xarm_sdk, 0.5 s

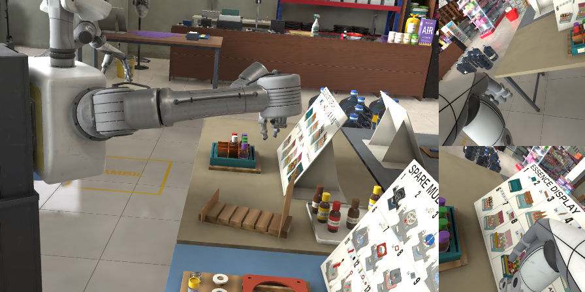R 701 -135 173, 2 1 -100, 100 6 2, 17, tips 15 27 134, 16 74 136, 7 47 80, -11 43 71. L 453 500 246, 0 0 -100, -100 0 0, 104, tips 9 10 133, 25 -112 135, 7 -113 135, -11 -113 131. Base. Camera -430 -1271 655, 60 74 -32, 79 -61 7
right.set_servo_cartesian([701.4, -135.2, 173.0, 178.8, -0.2, 93.4])
right.set_gripper_position(141)
right.move_thumb(14.7, 27.3, 134.3)
right.move_index(16.0, 74.4, 135.8)
right.move_middle(7.2, 46.9, 80.0)
right.move_ring(-10.5, 43.2, 70.9)
left.set_servo_cartesian([453.2, 499.9, 246.5, 179.9, -0.2, -90.0])
left.set_gripper_position(850)
left.move_thumb(8.8, 9.9, 133.1)
left.move_index(24.9, -112.5, 134.8)
left.move_middle(6.5, -112.6, 135.3)
left.move_ring(-11.3, -113.2, 131.3)
base.move(0.0, 0.0, 0.0)

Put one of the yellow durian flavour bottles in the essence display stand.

right.set_servo_cartesian([678.9, -259.4, 173.8, 179.7, 0.1, 92.0])
right.set_gripper_position(140)
right.move_thumb(14.4, 27.4, 134.2)
right.move_index(15.9, 74.0, 135.7)
right.move_middle(7.1, 47.1, 80.1)
right.move_ring(-10.5, 43.5, 70.6)
left.set_servo_cartesian([453.3, 499.7, 246.6, 179.9, -0.1, -90.0])
